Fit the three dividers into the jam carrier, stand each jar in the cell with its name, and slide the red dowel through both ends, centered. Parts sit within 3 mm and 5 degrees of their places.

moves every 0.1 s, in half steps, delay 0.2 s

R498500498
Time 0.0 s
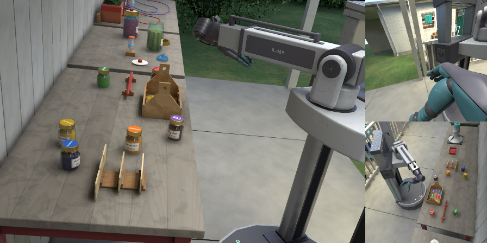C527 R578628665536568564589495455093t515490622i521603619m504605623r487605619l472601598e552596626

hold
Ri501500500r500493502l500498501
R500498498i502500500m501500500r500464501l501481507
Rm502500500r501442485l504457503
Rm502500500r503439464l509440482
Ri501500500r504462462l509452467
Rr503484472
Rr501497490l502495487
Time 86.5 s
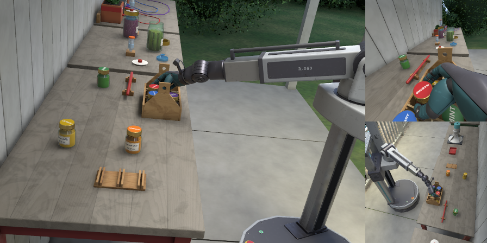C527 R493665637429569489486501599057t515511622i523583623m506583623r492530574l483531564e558624607

Rr500501502l500501502
Rl500500502
R499498496l500500503
R501498494502500502500
R501498494
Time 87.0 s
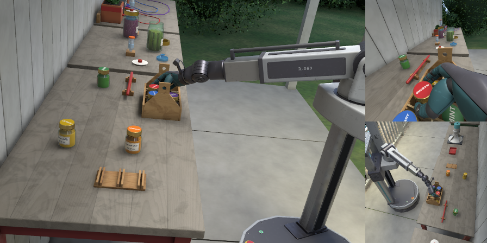C527 R494664637429569489486501599056t515512622i523583623m506583623r491531578l482532570e558624607

hold
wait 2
Rt500503500i501497500m501497500
Rt500505500i501496500m501495500
Ri500496500m500495500
Ri500495500m500495500
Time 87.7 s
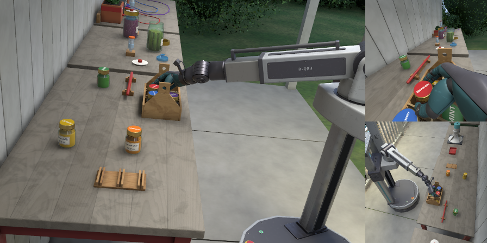C527 R494664637428569490486500599053t515513622i524581623m506581623r491531578l482532570e558624606

Ri500495500m500495500
Rt500502500i500498500m500495500
Rt500497500i500501500m500498500
Rt500506499i499496500m500497499r500499498
Rt501515497i499491499m500493498r500499496l501500497
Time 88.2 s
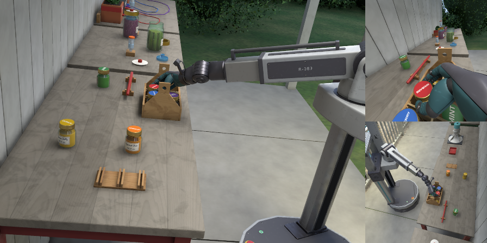C527 R494664637428569490486500599046t515515622i524577623m506575623r491531578l482532570e558624606

Rt502521495i499488498m499490497l501499496
R498498500r500499496l502499496
R498494502t502521495i499488498m500488497r500499496l502499496
R498496502r500499496l501500496
R498502500m500489497r500499496l501499496
Rr500499496l501500496
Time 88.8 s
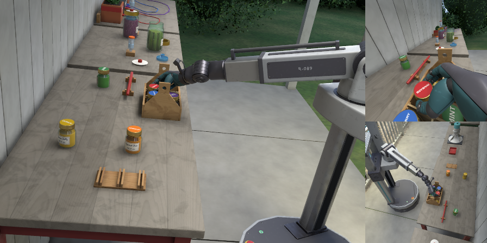C527 R494664637428569490486500599042t515517622i524575623m506573623r492530573l484531563e558624606

R500502498r500499496
hold
Rr500499496l500500498
hold
Rt501511498i499494500m500495499r500500498
Rt499500500i499500500m499500500r500501502l500500501
Rt500499500i500501500m500501500
hold
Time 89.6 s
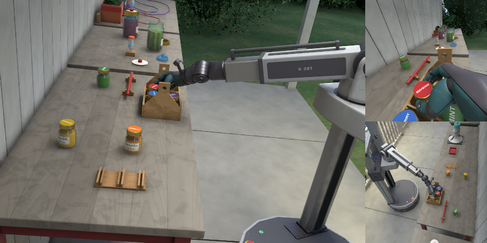C527 R494664637428569490486500599044t515517622i524577623m506575623r492529568l483530558e558624607

Rt500499500m500501500
Rt500499500i500501500
Rt500495500i500504500m500505500l500500501
Ri500506500m500508500r500501504l500501506
Rt500497500r499501506l499501507
Ri500502500m500503500r499502506l499500505
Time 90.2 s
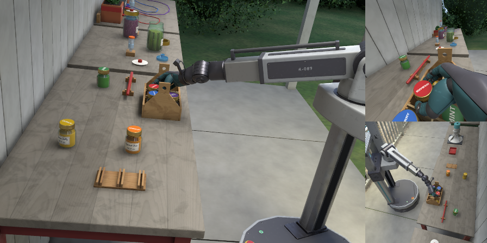C527 R494664637428569490486500599053t516512622i524581623m506580623r492529570l483530560e558625606

Rr500501503l500500505
Rr500501503l500500504
Rl500502505
hold
Rl500501502
R508492500t500497500i500503500m500503500
R523476504
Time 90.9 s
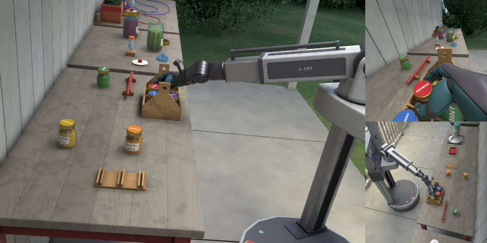C527 R494664637428569490486500599057t515512622i524583623m506583623r491531578l482532570e558625606

R519462492500498500500
R494452467
R463452444502496498500
R439460432501496496500
R425466426501494496500
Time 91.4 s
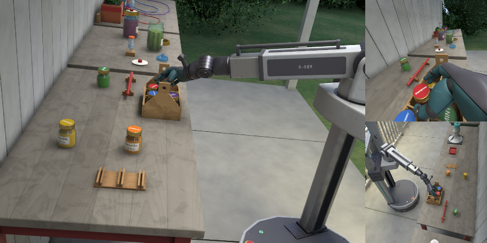C527 R495656633428569489485500599062t515509622i524586623m506586623r491531578l482532570e559616602

R422468421501494496500
R427472416501494496500
R436480410501494496500
R453492403501494496500
R474506395501494494500
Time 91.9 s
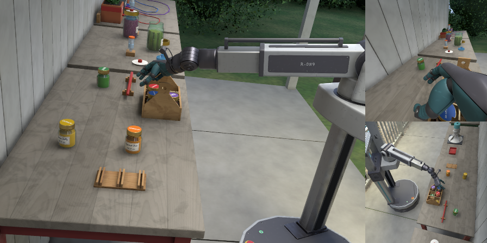C527 R475647610433573487480499598062t515509622i524586623m506586623r491531578l482532570e541609586

R490514392501494494500
R496518393501494496500
R499518409501494496500
R501514431499494496500
R501508459
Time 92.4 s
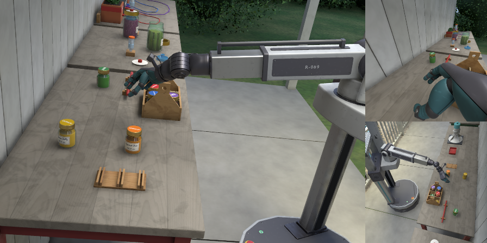C527 R472649585436576485475499597062t515509622i524586623m506586623r491531578l482532570e538610564

R499504482
hold
hold
hold
hold
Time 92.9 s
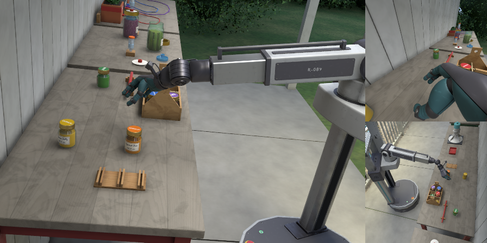C527 R472651577438576483473500596062t515509622i524586623m506586623r491531578l482532570e538611560

R500500500
R500500502
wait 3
B503496500
B510487500
B520475500
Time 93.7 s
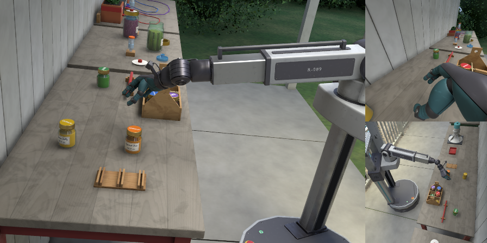C527 R472651578438576483473499596062t515509622i524586623m506586623r491531578l482532570e537611561

B526467500
B527466500
B522472500
B512485500
hold
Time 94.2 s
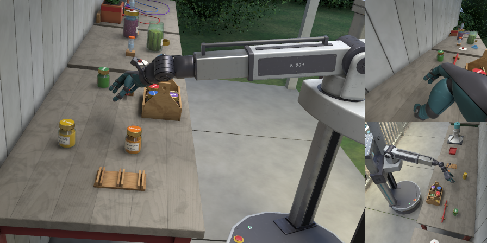C527 R454652587438577483473500596062t515509622i524586623m506586623r491531578l482532570e520611570

hold
hold
hold
hold
hold
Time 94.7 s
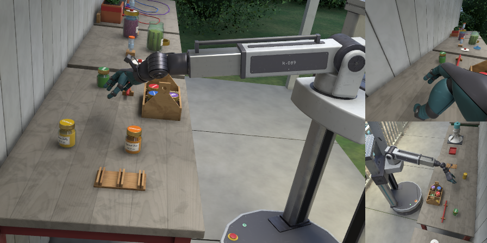C527 R453651587438576483473500596062t515509622i524586623m506586623r491531578l482532570e519611570

hold
R492500481
R484500460500498498500
R475498440501496496500
R470498426501494496500
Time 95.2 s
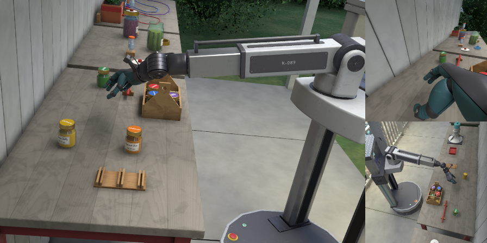C527 R452651583438577483473500596062t515509622i524586623m506586623r491531578l482532570e518610567

R466498415501494496500
R465498411501494494500
R463498411501494494500
R463500411501494496500
R461508422501496496500
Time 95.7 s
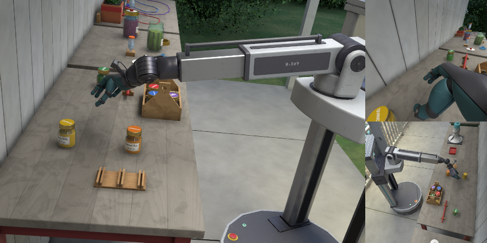C527 R444651563442580481469500595062t515509622i524586623m506586623r491531578l482532570e508609549

R462520436499496496500
R466528460
R476526478500498500500
R486516492
hold
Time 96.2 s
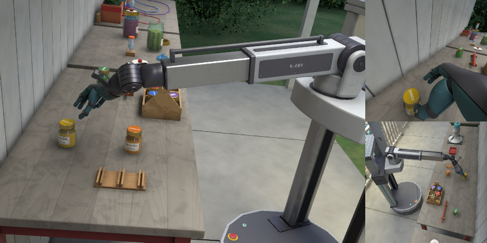C527 R434656547445581480466500594062t515509622i524586623m506586623r491531578l482532570e498612537

hold
hold
hold
R491514498t500502500i499498500m500499500
R481526495t500505500i499496500m500497500
R476532492t500501500i500499500m500499500
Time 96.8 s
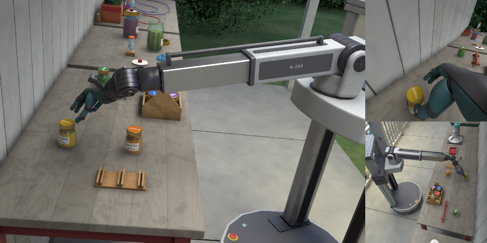C527 R434657546445581480465500594062t515509622i524586623m506586623r491531578l482532570e497614537

R478532492
R480530492
R483524495
R489514498
hold
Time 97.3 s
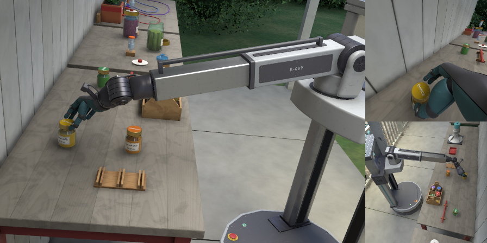C527 R428665544445581480465500594059t515510622i524584623m506585623r491531578l482532570e491621535

hold
hold
Rt500503500i500496500m500497500
Rt500504500i500494500m500495500
Ri500494500m500495500
Rt500503500i500495500m500495500
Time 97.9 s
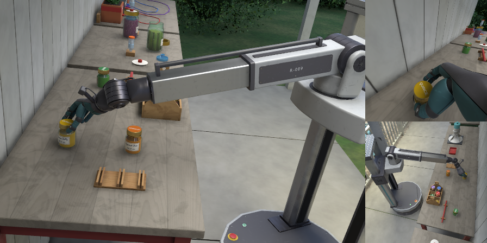C527 R427666544445581480465500594054t515512622i524581623m506582623r491531578l482532570e491622535

Ri500495500m500495500
Rt499502500i500495500m500495500
Rt499503500i500495500m500495500
Rt500499500i500501500m500495500
Rt500501500i499499500m500499500
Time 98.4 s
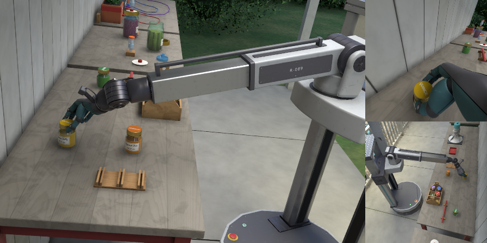C527 R427666544445581480465500594045t515515622i524575623m506575623r491531578l482532570e491622535

Rt501509499i499495500m500497499r500499498
Rt501518497i499490499m500493498r500499496l501499497
Rt501522494i499488498m500489496l501499496
R500488502t501521495r500499496l502499496
R503466504500502498500t501522495i499486498m499488497r500499496l502500496
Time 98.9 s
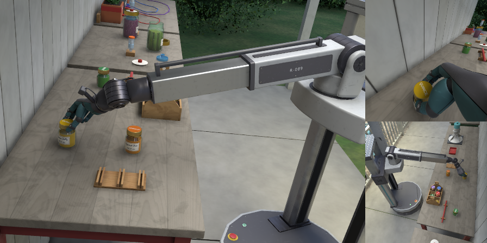C527 R427666544445581480465500594042t515517622i524574623m506574623r491531576l483531567e491622535

R512450520500508498500t503523494r500499496l501500496
R529446545500518500500i498487498r500499496l501499496
R543450569500526500500i498488498r500499496l500499496
R550458580500530500500r500499496l500500497
R551460586500532500500r500499496
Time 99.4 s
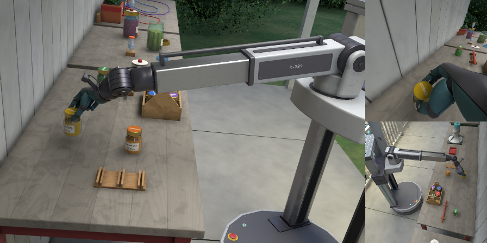C527 R433655553444582486477501597041t514517622i524573623m505572623r492529571l484530561e495612539

R553462586500534500500r500499496l500501498
R553464586500534500500
R552464584500532500500r500500497
R551464588500534500500
R551466586502534500500
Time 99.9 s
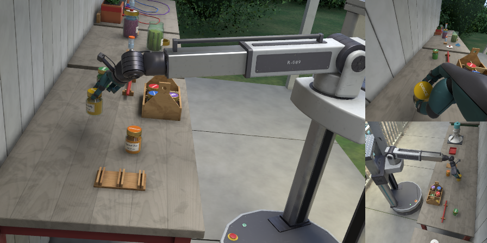C527 R447645576442581502506501600041t514517622i524574623m505572623r492528566l483531557e502603551

R553470590502534500500t504523494r500501497
R553478588500534500500
R554486592500536500500
R553494590500536498500
R553498590500536498500
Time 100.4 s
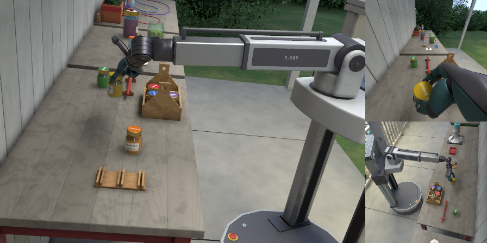C527 R461638600445581520536501593041t515517622i524574623m505572623r492529564l483531557e506597565

R551500588500534500500
R549500587500534500500
R548500583500532500500
R548498581502532500500
R548498583502532498500
